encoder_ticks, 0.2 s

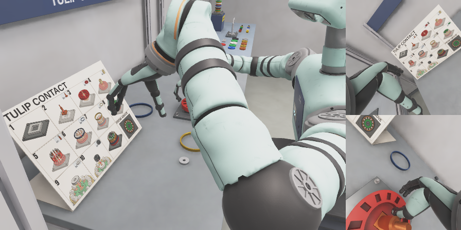R joints 43 63 -24 115 87 -105 81, 510 -280 55, -14 3 -99, 99 -4 -14, 38, tips 13 14 104, 20 64 105, 5 64 105. L joints 89 87 -39 119 125 -119 101, 466 277 305, 0 0 -100, -99 -14 0, 81, tips 13 10 103, 18 -89 104, 3 -89 105. Torso joints 205. Base. Camera 266 684 563, 25 -82 -51, -95 -30 1
2542,2769,1772,3356,3038,858,2971,38,13,14,104,20,64,105,5,64,105,3057,3038,1608,3404,3465,694,3200,81,13,10,103,18,-89,104,3,-89,105,205,0,0,2048

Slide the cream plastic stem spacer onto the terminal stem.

2584,2803,1778,3364,3103,828,2999,39,13,13,104,20,64,105,5,64,105,3057,3038,1608,3404,3465,694,3200,81,13,10,103,18,-89,104,3,-89,105,205,0,0,2048
